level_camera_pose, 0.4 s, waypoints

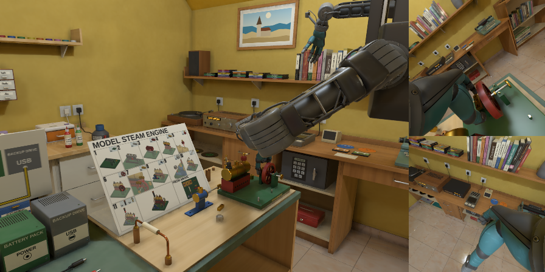R 535 -57 1550, -49 87 -2, 59 34 73, 96, tips 15 -12 123, 21 106 124, 4 106 125, -13 107 122. L 245 412 1116, 2 100 4, -68 4 -74, 30, tips 14 -15 124, 15 -78 125, 6 -43 70, -10 -41 62. Base. Camera 503, 0 24 97, 100 -1 0
R634486637451587498559534573096t500500500i500500500m500500500r500500500 L561603529502600504432504426030t500500500i500500500m500500500r500500500 B500500500

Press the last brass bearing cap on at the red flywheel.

Lt501500500i500499500m500500504r500500503
